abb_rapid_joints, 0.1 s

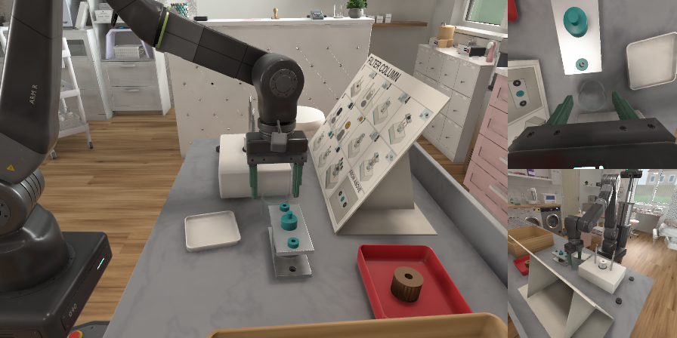R joints -14 34 80 0 66 -81, 571 60 58, -1 0 -100, -100 -9 1, 72. Torso joints 360. Base. Camera 547 -520 413, -3 88 -47, 100 2 -2
MoveAbsJ [-14.0,34.3,79.5,0.0,66.4,-81.2], vmax, fine, tool0;
g_MoveTo 72.2;
Set_torso [359.7];
Set_base [0.0,0.0,0.0];

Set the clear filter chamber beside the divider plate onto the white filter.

MoveAbsJ [-13.9,35.5,80.9,0.0,63.8,-81.3], vmax, fine, tool0;
Set_base [-0.2,0.1,0.0];
